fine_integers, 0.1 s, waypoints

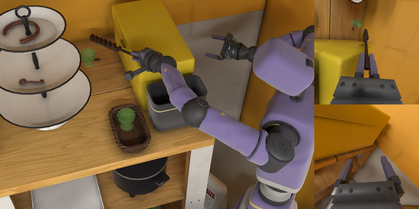R 427 -352 127, 98 -5 -18, 5 -84 54, 68. L 591 -26 252, 86 -36 -37, 33 -17 93, 10. Camera 3 955 1200, 31 -62 -72, -89 -46 1
42725,-35228,12747,20748,5563,17028,6800,59109,-2600,25191,17133,10970,7859,986

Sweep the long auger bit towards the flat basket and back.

42725,-35227,12747,20761,5605,17115,6800,62269,-4334,25191,17378,11268,7893,0
